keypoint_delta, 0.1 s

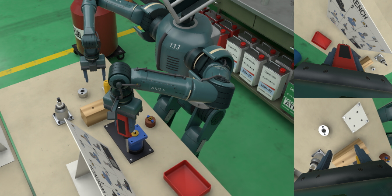R -251 1008 1224, 1 100 0, 99 -1 13, 70. L -77 791 724, 1 100 2, -88 0 48, 42. Base. Camera 1163, 0 68 73, 100 1 0

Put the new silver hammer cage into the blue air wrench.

R467537521498499504499501495 L500499500513500494486500508 B500500500
